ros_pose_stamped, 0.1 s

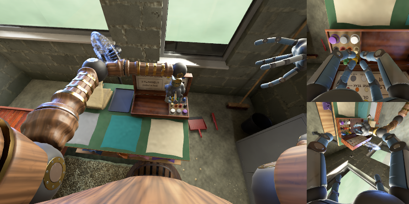R 604 -500 1313, 17 79 -59, 67 35 66, 192, tips 0 -107 180, 106 0 180, 0 105 180, -106 0 180. L 589 -104 984, 0 -1 -100, -70 71 -1, 26, tips 0 23 179, 22 0 179, 0 -23 179, -22 0 179. Camera 105 -1 1708, 53 4 -85, 7 -100 0
right_pose: {position: {x: 0.6042, y: -0.4999, z: 1.3130}, orientation: {x: -0.359, y: -0.816, z: -0.443, w: 0.094}}
right_gripper: {position: 0.1925}
right_thumb: {thumb_x: 0.0000, thumb_y: -0.1069, thumb_z: 0.1795}
right_index: {index_x: 0.1060, index_y: 0.0000, index_z: 0.1799}
right_middle: {middle_x: -0.0003, middle_y: 0.1052, middle_z: 0.1797}
right_ring: {ring_x: -0.1058, ring_y: 0.0000, ring_z: 0.1798}
left_pose: {position: {x: 0.5892, y: -0.1043, z: 0.9840}, orientation: {x: 0.379, y: -0.925, z: 0.004, w: 0.002}}
left_gripper: {position: 0.0259}
left_thumb: {thumb_x: 0.0000, thumb_y: 0.0230, thumb_z: 0.1787}
left_index: {index_x: 0.0222, index_y: 0.0000, index_z: 0.1788}
left_middle: {middle_x: 0.0001, middle_y: -0.0226, middle_z: 0.1791}
left_ring: {ring_x: -0.0224, ring_y: -0.0003, ring_z: 0.1788}

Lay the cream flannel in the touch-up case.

right_pose: {position: {x: 0.6001, y: -0.4969, z: 1.3035}, orientation: {x: -0.362, y: -0.823, z: -0.428, w: 0.090}}
right_gripper: {position: 0.1741}
right_thumb: {thumb_x: 0.0000, thumb_y: -0.0959, thumb_z: 0.1825}
right_index: {index_x: 0.0890, index_y: 0.0000, index_z: 0.1839}
right_middle: {middle_x: -0.0003, middle_y: 0.0882, middle_z: 0.1837}
right_ring: {ring_x: -0.0888, ring_y: 0.0000, ring_z: 0.1838}
left_pose: {position: {x: 0.5815, y: -0.0959, z: 0.9833}, orientation: {x: 0.379, y: -0.925, z: 0.003, w: 0.002}}
left_gripper: {position: 0.0267}
left_thumb: {thumb_x: 0.0000, thumb_y: 0.0233, thumb_z: 0.1787}
left_index: {index_x: 0.0240, index_y: 0.0000, index_z: 0.1787}
left_middle: {middle_x: 0.0001, middle_y: -0.0236, middle_z: 0.1791}
left_ring: {ring_x: -0.0235, ring_y: -0.0003, ring_z: 0.1788}
